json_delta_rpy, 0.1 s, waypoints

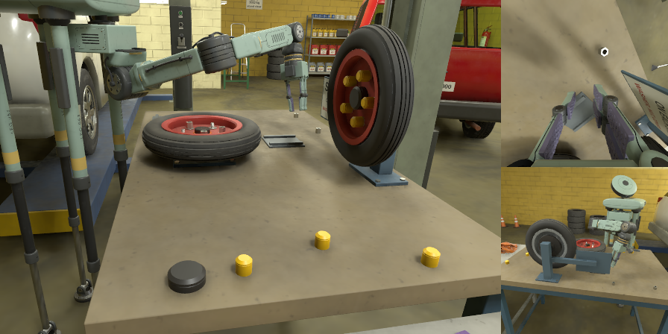R 786 131 103, 16 -21 -96, 91 -34 22, 30. Base. Camera 781 -1169 357, -11 93 -35, 99 13 3

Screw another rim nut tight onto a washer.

{"arm": {"position": {"x": 24.8, "y": 31.8, "z": -8.0}, "rotation": {"roll": -3.7, "pitch": 3.2, "yaw": 17.4}}, "base": {"forward": 0.2, "left": 0.7, "turn_left": 0.0}}
